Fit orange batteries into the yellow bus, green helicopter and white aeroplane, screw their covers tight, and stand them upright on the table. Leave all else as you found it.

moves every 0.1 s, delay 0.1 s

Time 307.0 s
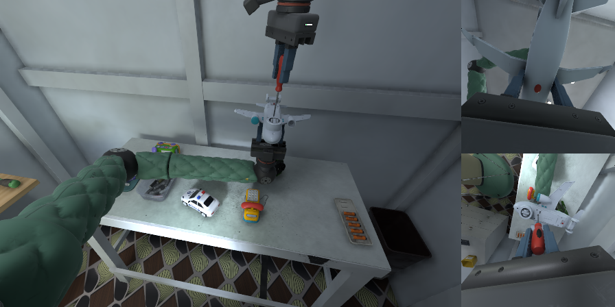C540 R532539366499600503461497592022e630458287 L533569372500400500401500516051e409606361 E509539

R500503498500452499500e514528523
R501502498500443499500
R501501498500440499500e517535526
R501501498501441499500
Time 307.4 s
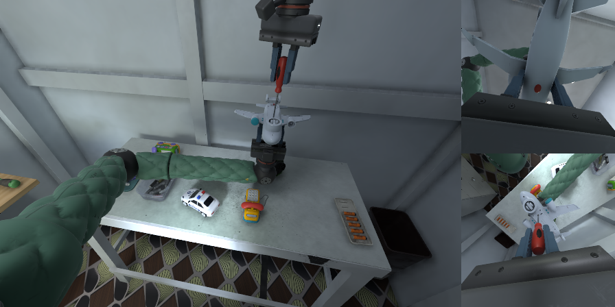C540 R532539366499600502408498539022e637469293 L533570372500400500401500516051e409606361 E509539

R500501498501440498500e512533523
R500501498500442499500e509531521
R499501499500440499500
R500501499501440498500e507531521
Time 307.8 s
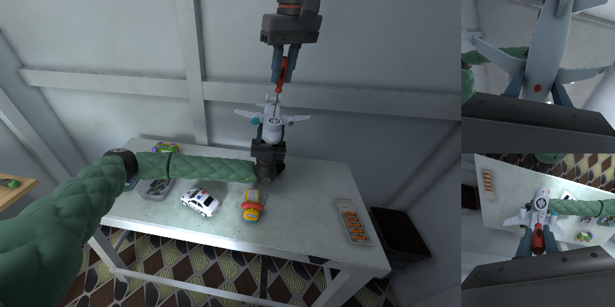C540 R533539365499600502411500454022e642481300 L533569372499400500401500516051e409605361 E509539

R500501500501440498500
R500501500500440499500e505529519
R500501500500441499500
R499501499501441498500e503528518
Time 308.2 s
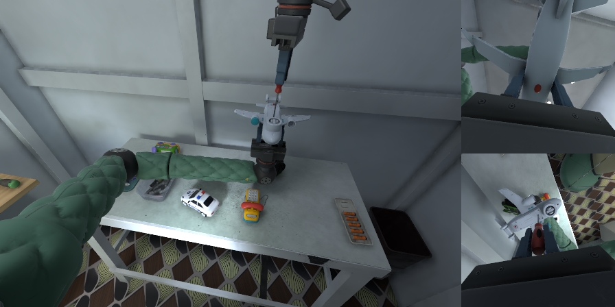C540 R533539366499600502479502402022e645491306 L533569372500400500401500516051e409606361 E509539

R499501499501442498500e501527517
R499501500501442498500e500526516
R499501500500443499500
R498501500501443499500e499526516
